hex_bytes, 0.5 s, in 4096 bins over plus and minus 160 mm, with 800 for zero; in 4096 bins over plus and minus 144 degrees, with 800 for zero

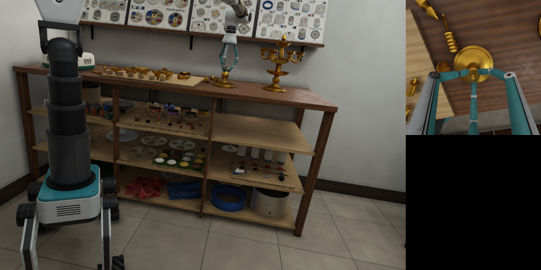R 149 120 1556, 0 100 0, 62 0 -79, 22, tips 0 -18 199, 16 8 199, -14 10 199. Base. Camera 1016, 3 33 94, 100 -10 0

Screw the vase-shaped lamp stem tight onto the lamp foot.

7FF7FF8068007FFB93D638008AC7AE7067677658DA77C76C800800800
